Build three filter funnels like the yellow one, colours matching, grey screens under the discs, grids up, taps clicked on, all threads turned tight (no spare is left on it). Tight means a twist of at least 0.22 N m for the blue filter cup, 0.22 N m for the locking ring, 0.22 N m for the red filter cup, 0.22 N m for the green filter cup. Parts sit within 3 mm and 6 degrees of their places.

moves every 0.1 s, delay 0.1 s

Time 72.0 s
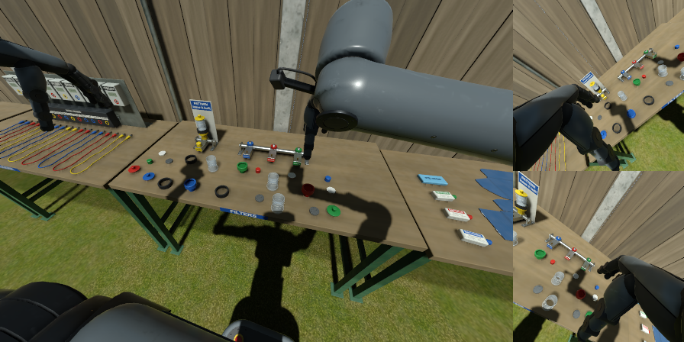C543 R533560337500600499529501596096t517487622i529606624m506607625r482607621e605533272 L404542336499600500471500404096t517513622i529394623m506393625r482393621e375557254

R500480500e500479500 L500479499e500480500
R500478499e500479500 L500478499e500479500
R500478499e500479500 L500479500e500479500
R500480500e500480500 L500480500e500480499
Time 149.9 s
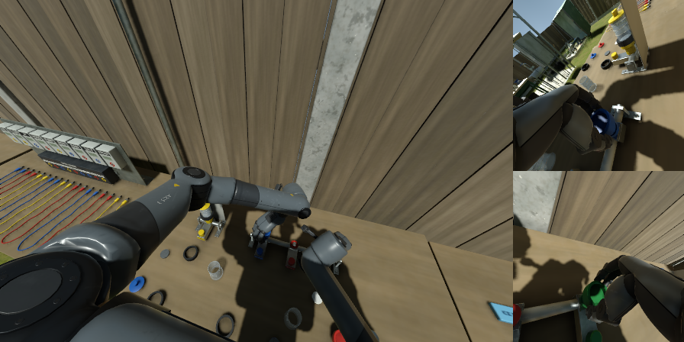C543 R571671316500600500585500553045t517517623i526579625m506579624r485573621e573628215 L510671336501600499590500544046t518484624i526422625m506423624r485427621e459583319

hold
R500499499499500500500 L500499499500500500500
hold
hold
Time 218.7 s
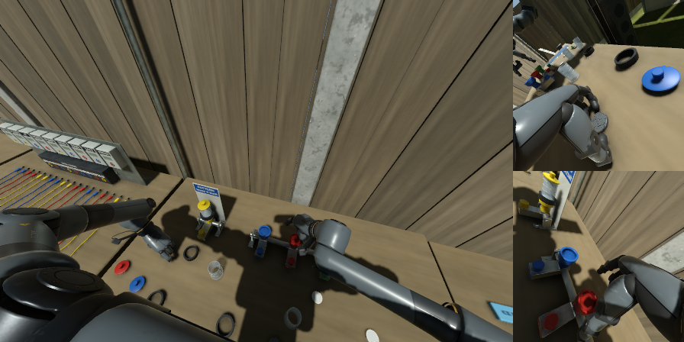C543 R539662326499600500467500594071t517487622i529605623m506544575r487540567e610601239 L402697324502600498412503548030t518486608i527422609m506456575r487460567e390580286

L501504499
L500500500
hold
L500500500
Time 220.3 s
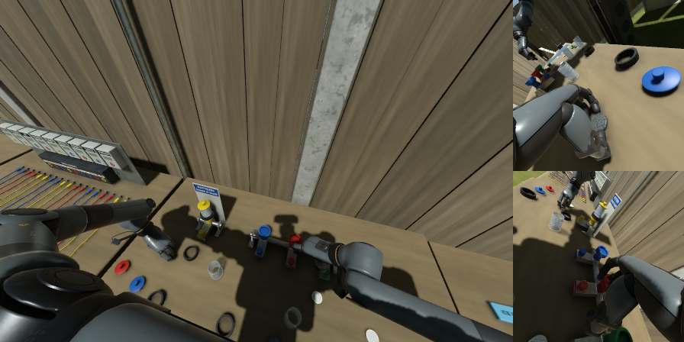C543 R546664303500600501429499570034t517511613i527580612m506544575r487540567e623583227 L402697323502600498412503547019t518479608i526431609m506456575r487460567e390580286

R510504466499481500500t500500499 Lr500500497
R510504467499481500500t500503496i500498499m500500499r500500499 Lt500496499i500504499m500500497
R510505467500481500500t500501497i500500499m500500501r500499500 Lm500500497r500500497
R510506467500481500500t500499500i500499499m500500501r500499500 L500497500t500498500i500503500m500500497r500500497
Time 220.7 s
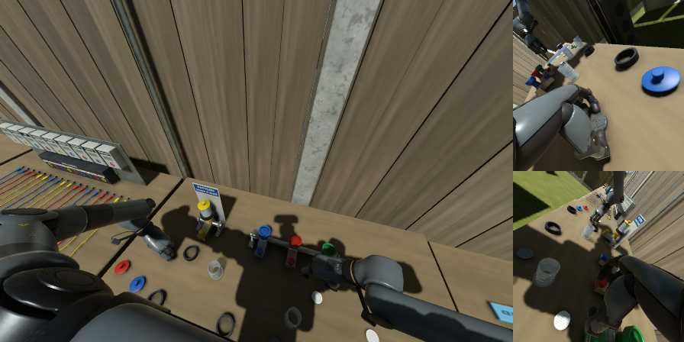C543 R550666288499600501412499547031t517513611i527578610m506544574r487540566e627570226 L402697323502600499412503547019t517479608i526431609m506456572r487460564e390580286

R510509467499481500500t500502500i500497499m500500499r500500499 L501494500i500503499m500500497
R509512468499480500500t500499500i500499500m500500499r500501500 L503491501r500499498
R509514469499480500500t500501497i500501500m500500501 L507488501r500499499
R509515469499480500500m500500501r500500501 L515488502
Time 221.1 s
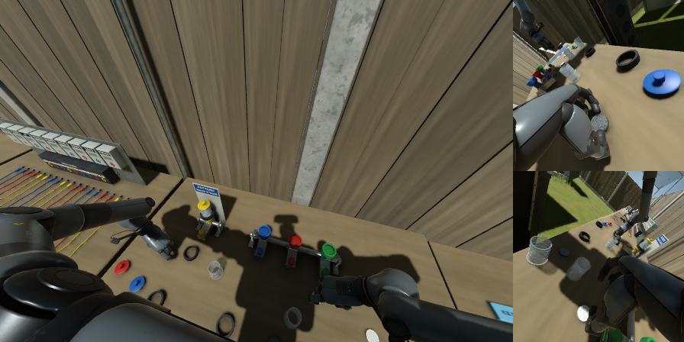C543 R555669274498600501402498521029t517514611i527576609m506544574r487540566e628561228 L403694323502600499412503547018t517478608i526431609m506456568r487460561e389578286

R509515469499480500500 L524489503500499500500
R510516469499480500500e500502503 L532489504500498500500
R510516469500480500500e500502503 L538488505500498499500
R510515469500481500500 L544487506500497499500
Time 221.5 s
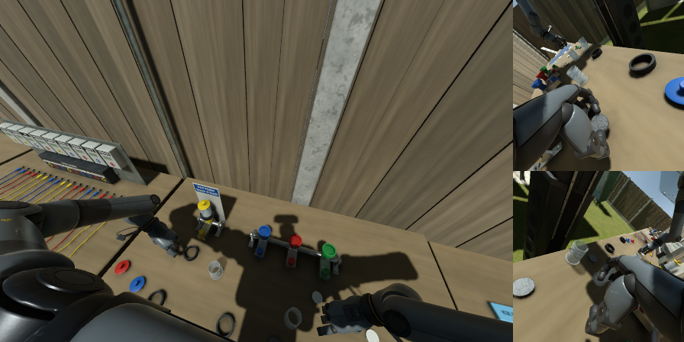C543 R558675260498600500400498492030t517515608i527578609m506544575r487540567e628561229 L412689325502600499411502546018t517478608i526431609m506456568r487459561e387573286

R509515469500481499500 L548486507
R509515469500480499500 L551485507500497499500e504492510
R509516470499480500500 L552485507500497499500e505494510
R510516471499481500500 L552485507500497500500
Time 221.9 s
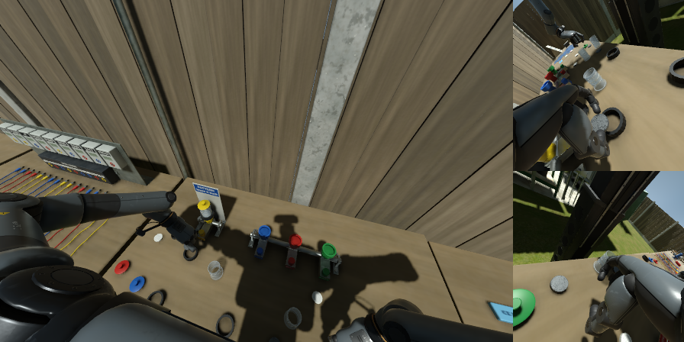C543 R562682247498600500407498464030t517515608i527578609m506544575r487540567e628563229 L432684327502600499410503543018t517478608i526431609m506456568r487459561e388569288

R509517471500482500500 L553485507500497500500
R507518475500484500500 L553485507500497499500
R505517481500487500500 L552484507500497499500
R503511490500492499500 L552484507500497499500
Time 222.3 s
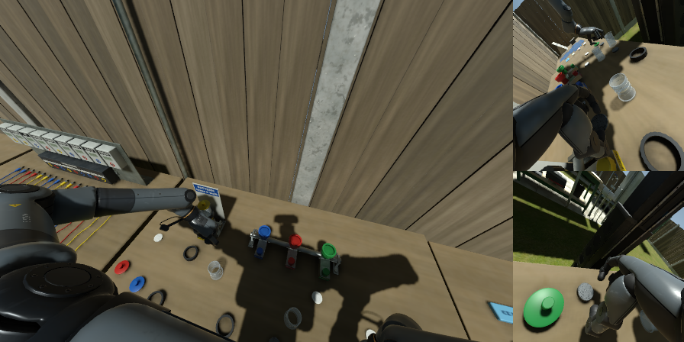C543 R566689235497600499420497441030t517515608i527578609m506544575r487540567e627568231 L454677330502600499408502539018t517478608i526431609m506456568r487459561e391570293

R501504497 L553485506500497499500e515503518
L553485507500497499500
L552485507500497500500
L552485506500497500500
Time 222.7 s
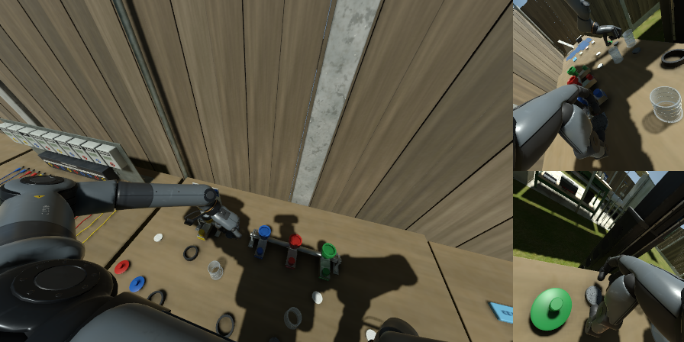C543 R567692232498600498424498435030t517515608i527578609m506544575r487540567e626570231 L477670333503600499406503534018t517478608i526431609m506456568r487459561e397571300

L552486507500497499500
L552488507
L548493506500498500500e529508519
L536503505500498500500
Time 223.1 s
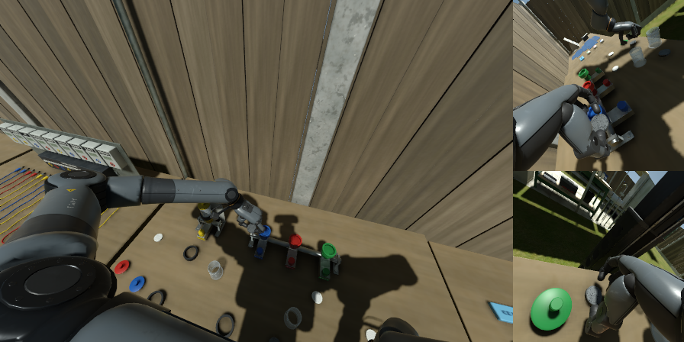C543 R567692232498600499424498435030t517515608i527578609m506544575r487540567e626570231 L499665336503600499405503531018t517478608i526431609m506456568r487459561e407575308

L521511503
L508510501500499499500t501498499i500503499
Li499504499
hold
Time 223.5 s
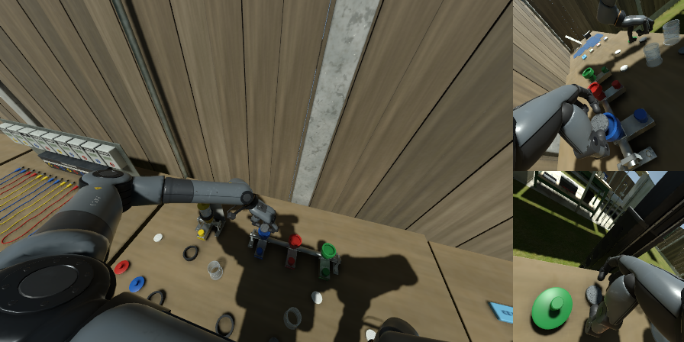C543 R567692232498600499424498435030t517515608i527578609m506544575r487540567e626570231 L509667338503600499404503529018t517478608i526431609m506456568r487459561e415579312

hold
Lm500500501
L500502498
L499503497
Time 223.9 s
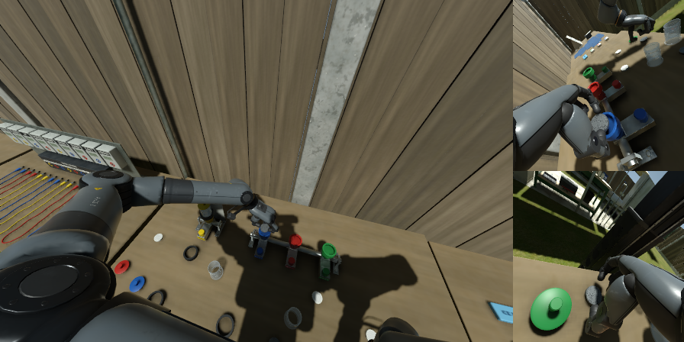C543 R567692232498600499424498435030t517515608i527578609m506544575r487540567e626570231 L510667338503600499404503529018t517478608i526431610m506456568r487459561e415579312

L499504496
L499505497
L499506498500500501500
L499505500
